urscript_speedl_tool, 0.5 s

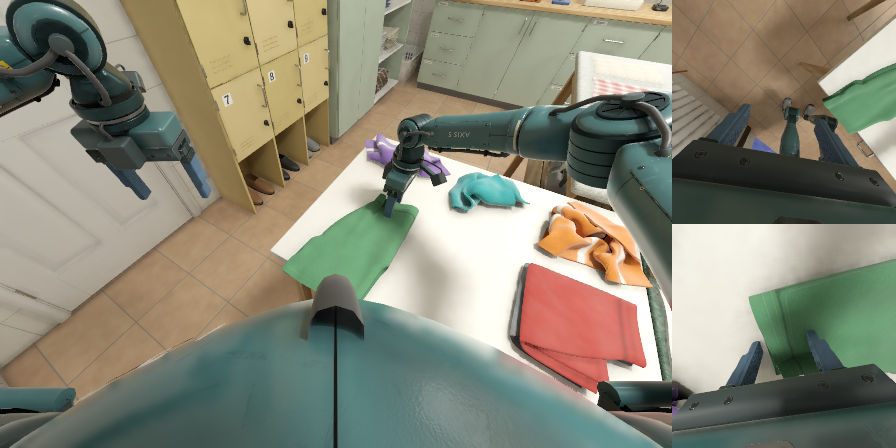R 155 489 453, -6 99 -9, -52 -10 -85, 63. L -267 281 294, 0 100 0, 100 0 3, 90. Base. Head 0 52. Camera 1333, 0 78 62, 100 0 0

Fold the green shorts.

speedl(in_tool([0.000, -0.002, 0.019, 0.00, 0.00, 0.00]), a=5) # right
rq_move(110) # right
speedl(in_tool([0.000, 0.000, 0.000, 0.00, 0.00, 0.00]), a=5) # left
rq_move(47) # left
set_base([0.000, 0.000, 0.000])
set_head([0.00, 0.00])
